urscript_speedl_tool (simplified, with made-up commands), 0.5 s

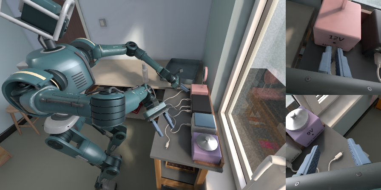R 59 498 392, 44 67 -60, -81 0 -59, 60. L 269 575 809, 75 63 -20, -25 -1 -97, 11. Base. Camera 620, -6 59 80, 100 10 0

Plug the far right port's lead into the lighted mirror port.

right: speedl(in_tool([0.000, 0.000, 0.000, 0.00, 0.00, 0.00]), a=5)
right: rq_move(117)
left: speedl(in_tool([0.015, -0.001, 0.015, 0.00, -0.01, 0.00]), a=5)
left: rq_move(255)
set_base([-0.001, 0.000, 0.001])
